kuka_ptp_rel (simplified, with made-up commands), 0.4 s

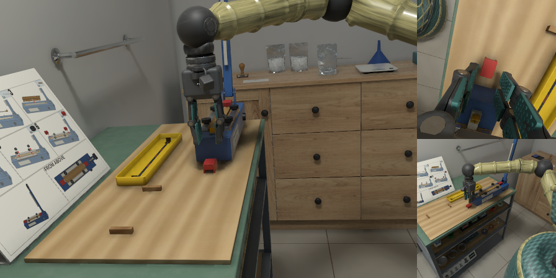R joints 113 23 77 94 111 85 -37, 741 36 93, 0 0 -100, 97 26 0, 36. Torso joints 422. Base. Camera 331 888 353, 42 -87 -28, -91 -41 -10

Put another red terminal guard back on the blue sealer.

PTP_REL {A1 -1.04, A2 -0.38, A3 -0.80, A4 0.72, A5 -1.05, A6 -1.50, A7 0.85}
